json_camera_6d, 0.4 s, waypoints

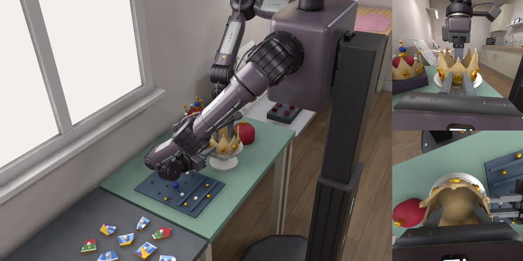R 110 33 1511, 6 84 54, -73 41 -55, 71. L 55 67 1474, 73 -40 55, 68 42 -60, 23. Base. Camera 966, -5 -84 -54
{"right": {"position": [0.110, 0.033, 1.511], "rotation": [0.685, 0.363, -0.632, -0.727, 0.406, -0.554], "gripper": 0.071}, "left": {"position": [0.055, 0.067, 1.474], "rotation": [-0.004, -0.815, -0.580, 0.682, 0.422, -0.597], "gripper": 0.023}, "base": [0.000, 0.000, 0.000]}

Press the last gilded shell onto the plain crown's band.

{"right": {"position": [0.110, 0.033, 1.511], "rotation": [0.685, 0.363, -0.632, -0.726, 0.407, -0.554], "gripper": 0.071}, "left": {"position": [0.058, 0.066, 1.475], "rotation": [-0.004, -0.815, -0.580, 0.682, 0.422, -0.598], "gripper": 0.021}, "base": [0.000, 0.000, 0.000]}
